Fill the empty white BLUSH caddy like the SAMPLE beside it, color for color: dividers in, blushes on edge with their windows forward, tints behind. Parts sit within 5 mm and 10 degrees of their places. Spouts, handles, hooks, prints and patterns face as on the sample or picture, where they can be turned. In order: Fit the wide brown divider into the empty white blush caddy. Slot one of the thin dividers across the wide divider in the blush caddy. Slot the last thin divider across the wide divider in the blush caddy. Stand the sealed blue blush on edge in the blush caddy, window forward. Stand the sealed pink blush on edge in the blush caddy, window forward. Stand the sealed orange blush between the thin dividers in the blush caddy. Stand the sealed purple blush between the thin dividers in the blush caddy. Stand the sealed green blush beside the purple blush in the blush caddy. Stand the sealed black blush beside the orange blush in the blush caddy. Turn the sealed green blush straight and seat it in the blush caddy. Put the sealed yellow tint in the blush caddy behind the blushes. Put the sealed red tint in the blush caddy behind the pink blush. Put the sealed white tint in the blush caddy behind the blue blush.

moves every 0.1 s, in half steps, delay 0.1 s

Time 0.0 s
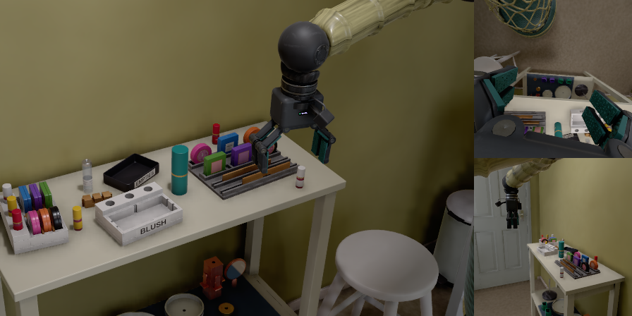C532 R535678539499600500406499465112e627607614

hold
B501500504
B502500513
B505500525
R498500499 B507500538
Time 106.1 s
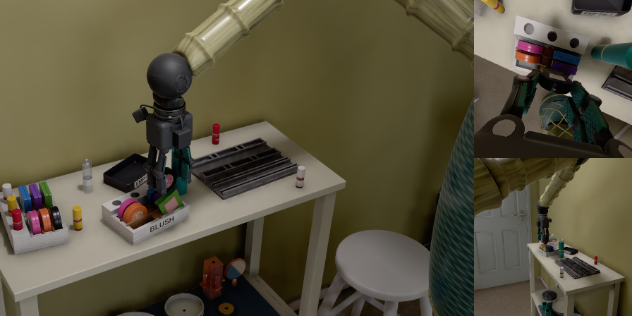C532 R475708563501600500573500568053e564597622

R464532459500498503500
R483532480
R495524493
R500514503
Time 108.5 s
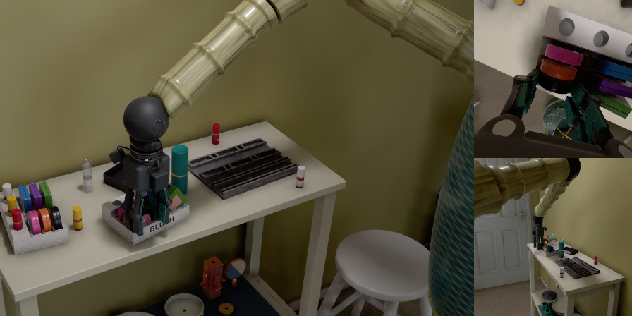C532 R466725553500600500573501569053e553609613

hold
hold
hold
hold
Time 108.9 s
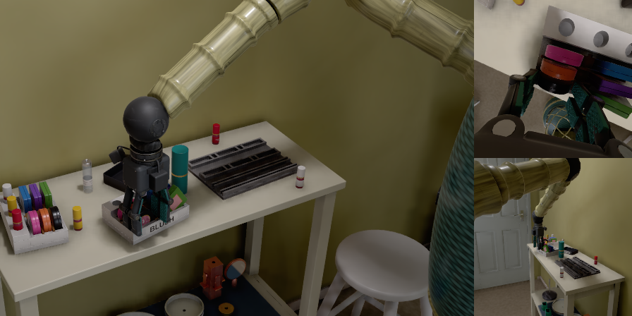C532 R466725553500600500573501569060e553609613

hold
R501486498
R501470498
R500456500
R500452500
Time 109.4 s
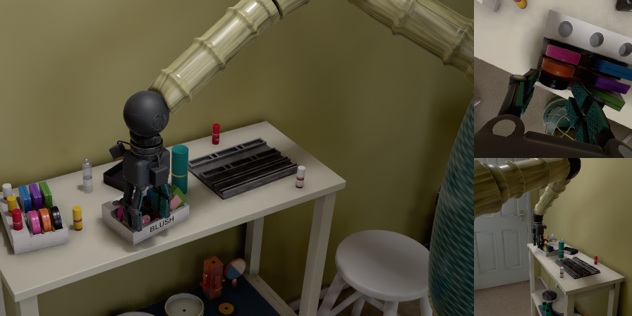C532 R466721553499600500573501569060e553607613

R500450500
R503452503503500497500
R509464508509500489500
R515480513517500480500
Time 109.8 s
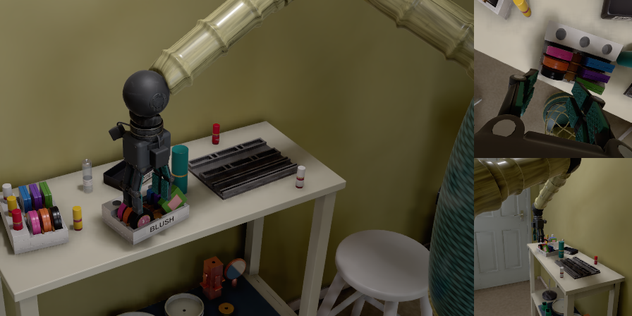C532 R467710554501600501573498569060e556601613

R521492518524500476500
R524498518525500474503
R525502519525500474500
R524508518524500476500
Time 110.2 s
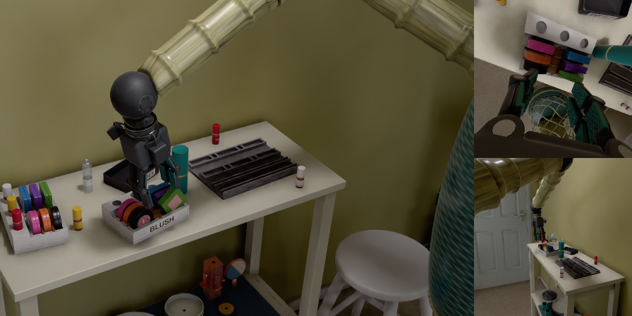C532 R471708558518597517570475566063e553599605

R517512514520500477500
R512512510516500482500
R509514505512500489500
R506512502507500495500
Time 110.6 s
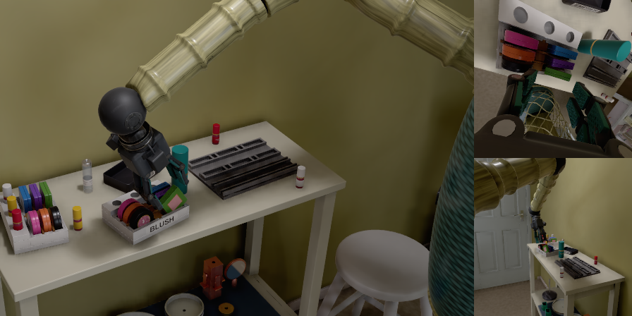C532 R475711561532590530565456562063e548601596

R502506501503500497500
hold
hold
hold
hold
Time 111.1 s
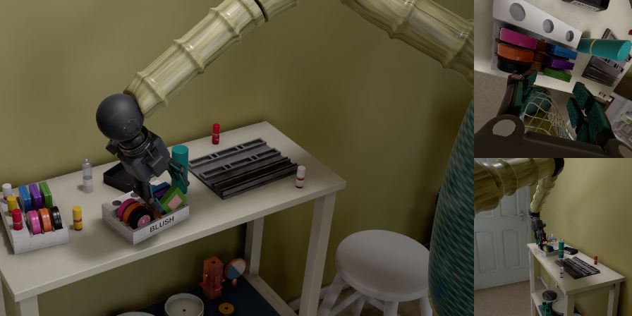C532 R475712561534589532564454561063e546602594

R502498501499492502500
R502494504497480503500
R505492507495466506500
R505492510492452506462
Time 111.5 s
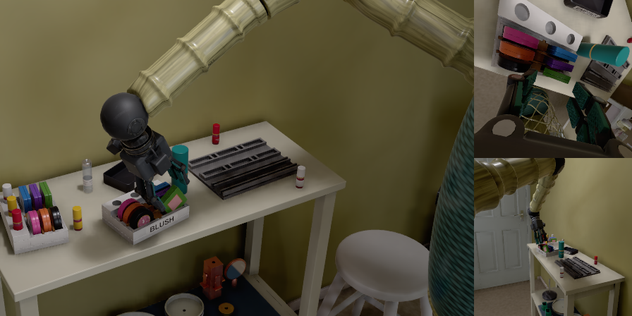C532 R475712561531589533560455566063e547601595

R505494512488440508500
R504494514486430509500
R508492515484422512500
R508492515480418517500
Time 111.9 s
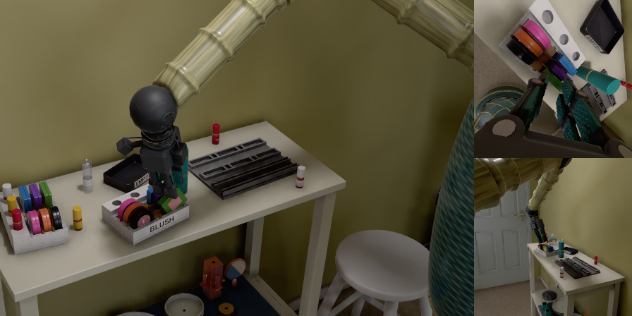C532 R476710564506594534522465591025e554595604

R507494517477416523500
R508496515473416525500
R511496515469422523500
R510496516466430524500
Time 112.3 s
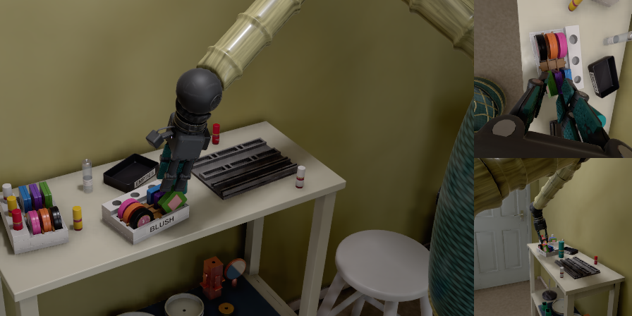C532 R478709567478596515473479594025e569595627

R508498515462442523500
R508500515462454520500
R508500515465470519500
R508502512466486518500
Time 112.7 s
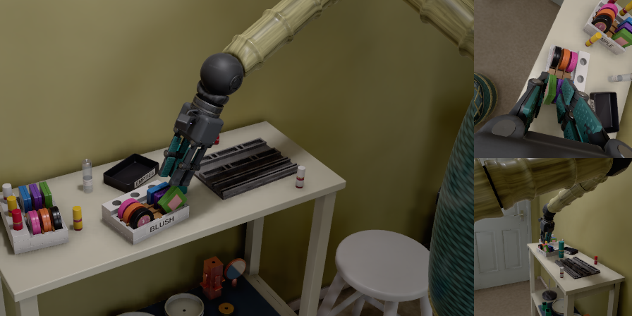C532 R480708570462589473434494575025e588611652

R506502511470494516500
R505504510477498514500
R503504505485500511500
R502504501491500508500
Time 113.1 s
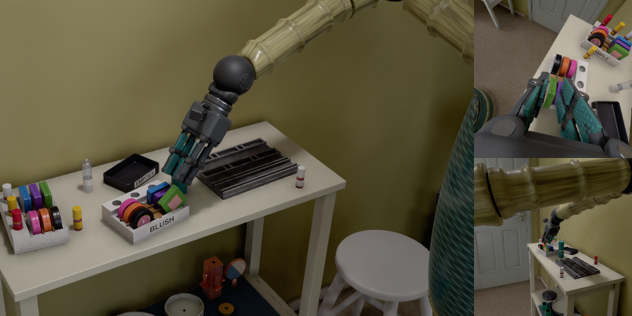C532 R482708572454578457431499572025e600626664

R500504500
hold
R500500500
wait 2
R498508499
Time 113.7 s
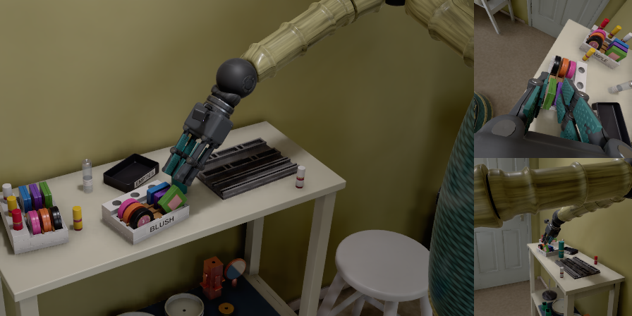C532 R482708573452574453431500572025e602629666

R495516496
R494520495
R495520496
R497516497
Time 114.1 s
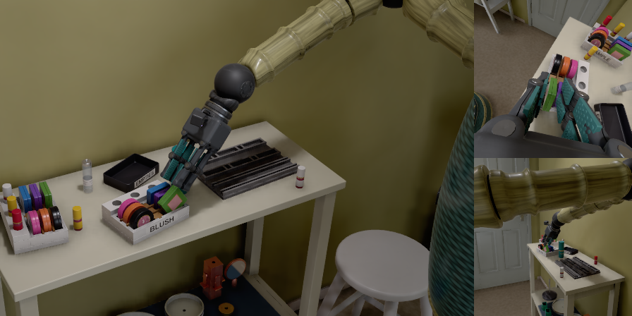C532 R481712572452574453431500572025e601630665

R496510499
hold
hold
R500500497500502500486
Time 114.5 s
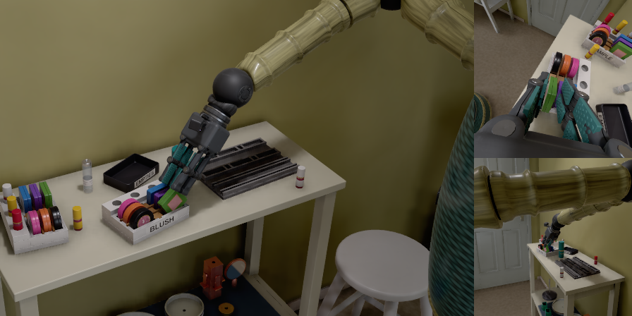C532 R480714572452574453431500572025e600631665

hold
hold
R500498500
hold
R500498500501500498495
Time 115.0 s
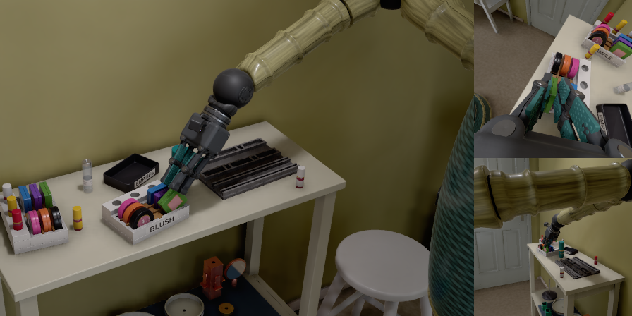C532 R480714572452574454431500573015e599631665

hold
hold
hold
R503494500501500498500
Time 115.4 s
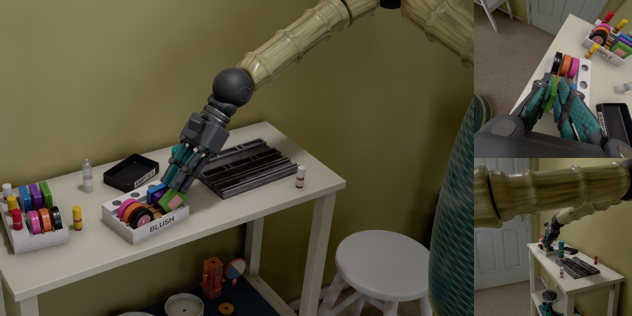C532 R480714572452575454431500573015e599630665

R504488501504500495500
R503486500512500489500
R500488497517500483500
R494492495523500477500
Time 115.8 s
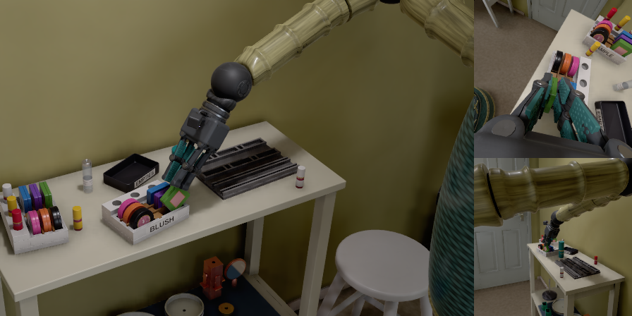C532 R481712572456580459431500573015e598627663

R491496489524500473500
R488498487526500473500
R486500485526500473500
R485502484526500473500
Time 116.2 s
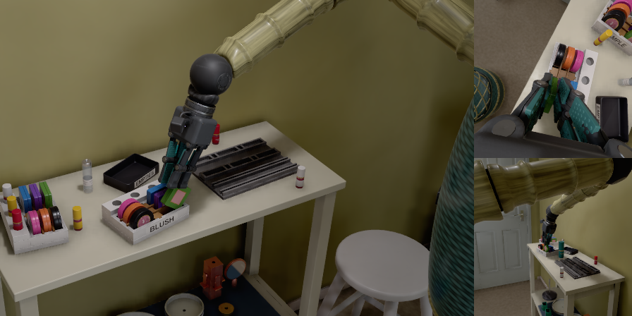C532 R479711570473593474431500572015e586617653

R486506485526500473500
R486510485525500474500
R486510485523500477500
R489508488520500480500
